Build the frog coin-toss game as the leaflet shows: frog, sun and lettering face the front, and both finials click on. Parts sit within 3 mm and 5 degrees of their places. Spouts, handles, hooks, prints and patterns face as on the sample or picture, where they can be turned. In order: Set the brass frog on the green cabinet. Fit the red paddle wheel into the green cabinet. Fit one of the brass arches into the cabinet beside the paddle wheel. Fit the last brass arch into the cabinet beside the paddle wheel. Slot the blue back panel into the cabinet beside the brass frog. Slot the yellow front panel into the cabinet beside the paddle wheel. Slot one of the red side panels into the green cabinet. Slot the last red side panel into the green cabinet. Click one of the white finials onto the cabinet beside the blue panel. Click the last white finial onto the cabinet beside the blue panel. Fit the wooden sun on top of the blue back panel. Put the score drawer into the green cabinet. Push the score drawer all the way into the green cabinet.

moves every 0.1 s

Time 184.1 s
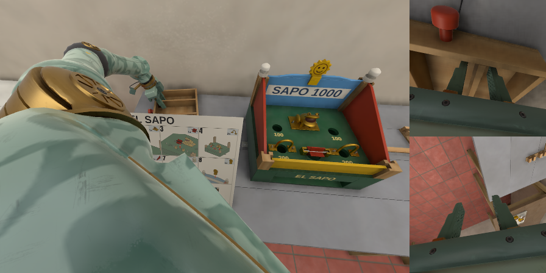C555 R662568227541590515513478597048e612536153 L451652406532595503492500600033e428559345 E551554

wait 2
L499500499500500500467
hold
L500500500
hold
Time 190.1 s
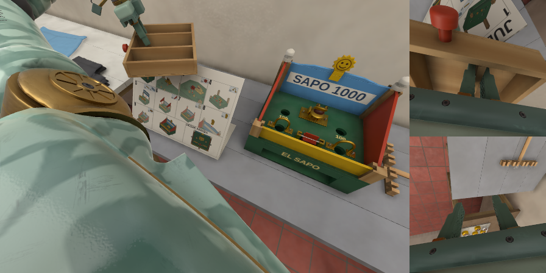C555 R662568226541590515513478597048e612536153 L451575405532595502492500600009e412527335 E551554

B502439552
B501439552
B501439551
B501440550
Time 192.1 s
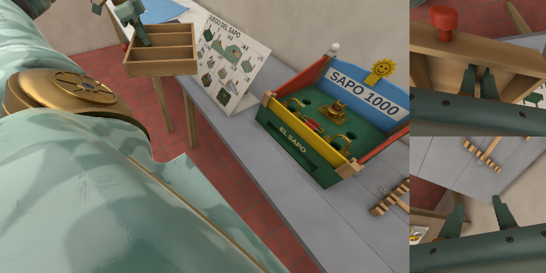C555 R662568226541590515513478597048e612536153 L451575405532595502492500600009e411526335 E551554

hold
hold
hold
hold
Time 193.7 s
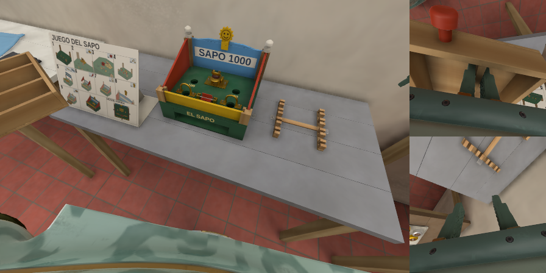C555 R627568331522590538448478582048e636536242 L350575332523595522430500571009e365527253 E511554

hold
hold
hold
L508498501
L517499504
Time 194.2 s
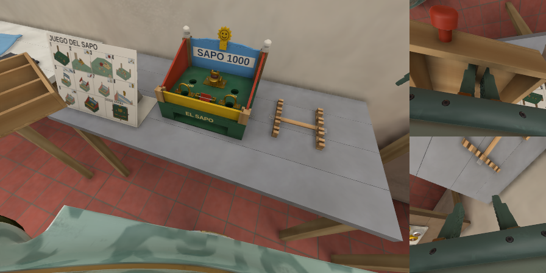C555 R626568331522590538447478582048e636536243 L351575332523595522430500571009e365526252 E511554

L532501507500499499500
L544504509500498498500
L551508509500497498500
L553511507500496498500
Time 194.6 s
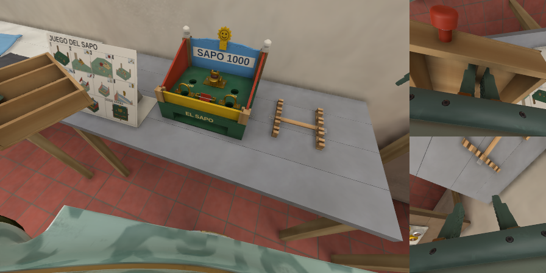C555 R626568331522590538447478582048e636536243 L367578335521595523427500568009e365525251 E511554

L554514505500496498500
L553516503500496498500
L552519502500496498500
L552521501500496497500
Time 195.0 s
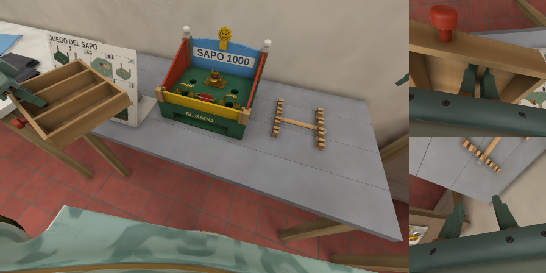C555 R626568331522590538447478582048e636536243 L386584337519595524422500563009e365526253 E511554

L552523500500496497500
L551524499500496498500
L550525498500496498500
L550526497500496498500
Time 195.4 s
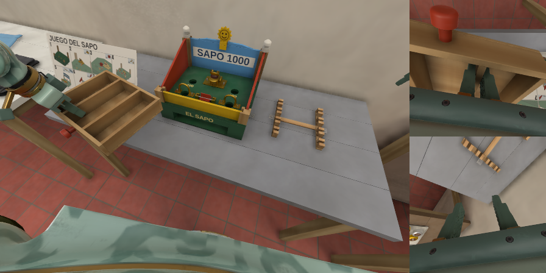C555 R626568331522590538447478582048e636536243 L409596337517595525417500556009e366534260 E511554

L549528497500496498500
L548529496501496497500
L547530495501496497500
L546530495500495498500
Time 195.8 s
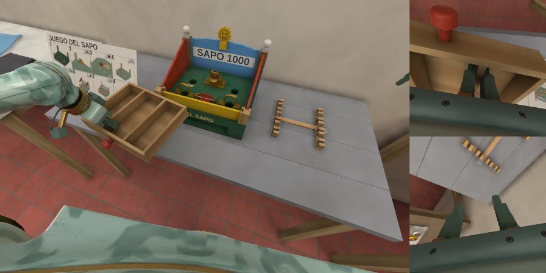C555 R626568331522590538447478582048e636536243 L429609335516595527413500549009e369549270 E511554

L545532495500495498500e520538524
L545532495500496498500
L543533494501496498500
L542535493501496498500
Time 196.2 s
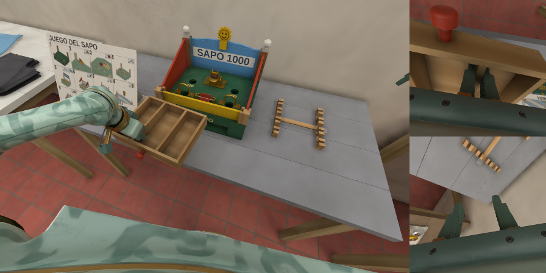C555 R626568331522590538447478582048e636536243 L448624334513595527409501542009e379567280 E511554

L540537494500496498500
L538537495500496498500
L531534497
L524529498501499498500
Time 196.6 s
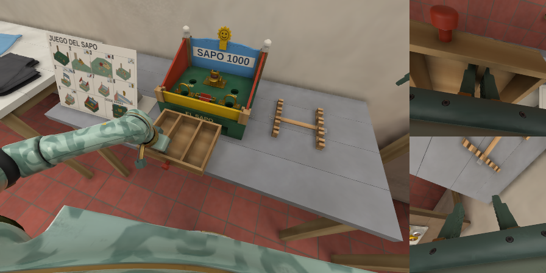C555 R626568331522590538447478582048e636536243 L463640332512595528407501536009e392582284 E511554

L516523499
L509516500
L504510501
L501505501
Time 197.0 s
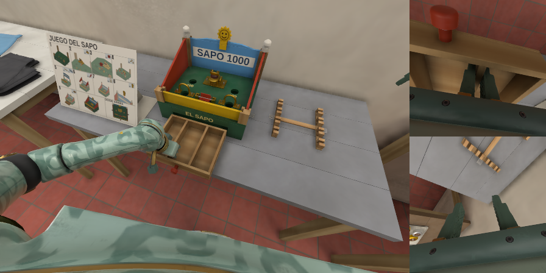C555 R626568331522590538447478582048e636536243 L468647332513595528407502536009e397587284 E511554

L500501500
hold
hold
hold
L501499501501499499500
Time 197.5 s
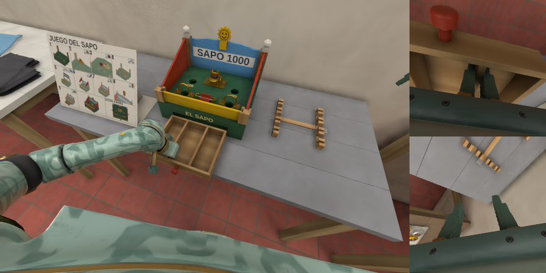C555 R626568331522590538447478582048e636536243 L468649332513595528407502536009e397587284 E511554

L501499503
L502498505
L502497505501500499500
L502498505
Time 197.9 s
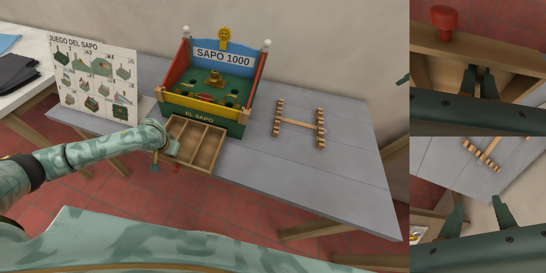C555 R626568331522590538447478582048e636536243 L469649334512595528406501535009e399588285 E511554

L502498505
L502498505
L503497505
L503498505
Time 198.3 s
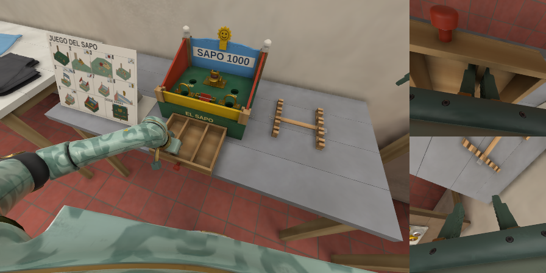C555 R626568331522590538447478582048e636536243 L470649337512595528406501535009e400588286 E511554

L502498505
L502498505
L502498505501499499500
L502498504
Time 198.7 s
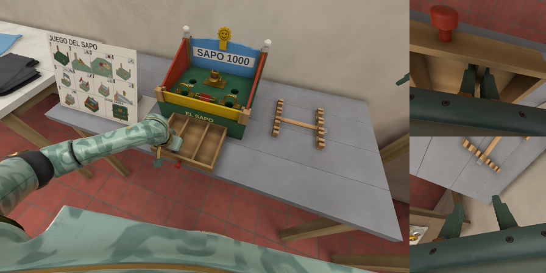C555 R626568331522590538447478582048e636536243 L471649339512595528406501535009e402588287 E511554

hold
hold
hold
L502498506
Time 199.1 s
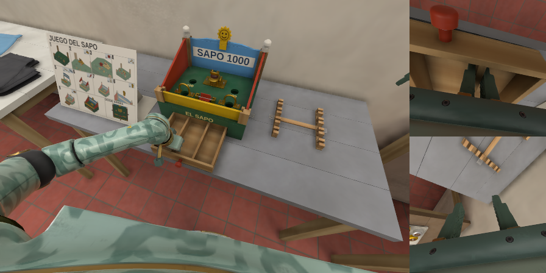C555 R626568331522590538447478582048e636536243 L471649340512595529406501534009e402588287 E511554

L505498513
L508498520
L509498525
L510497527
